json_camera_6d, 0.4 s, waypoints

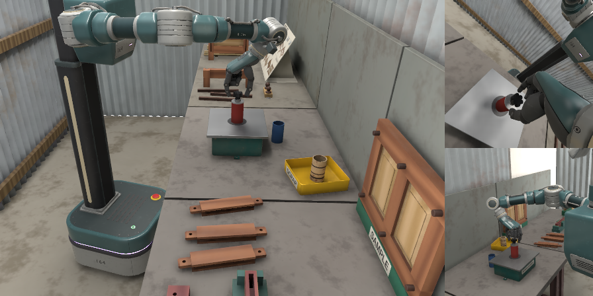R 52 -184 1244, -1 87 49, -100 2 -6, 27, tips 15 17 124, 15 76 125, 6 44 74, -10 40 66, -22 39 59. Base. Camera 634, 1 -87 -48
{"arm": {"position": [0.052, -0.184, 1.244], "rotation": [0.059, 0.485, -0.872, -0.998, 0.019, -0.057], "gripper": 0.027, "thumb": [0.015, 0.017, 0.124], "index": [0.015, 0.076, 0.125], "middle": [0.006, 0.044, 0.074], "ring": [-0.010, 0.040, 0.066], "little": [-0.022, 0.039, 0.059]}, "base": [0.000, 0.000, 0.000]}

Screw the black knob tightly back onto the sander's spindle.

{"arm": {"position": [0.052, -0.184, 1.244], "rotation": [0.058, 0.483, -0.874, -0.998, 0.020, -0.056], "gripper": 0.017, "thumb": [0.015, 0.024, 0.124], "index": [0.015, 0.068, 0.125], "middle": [0.006, 0.044, 0.074], "ring": [-0.010, 0.040, 0.066], "little": [-0.021, 0.039, 0.059]}, "base": [0.000, 0.000, 0.000]}
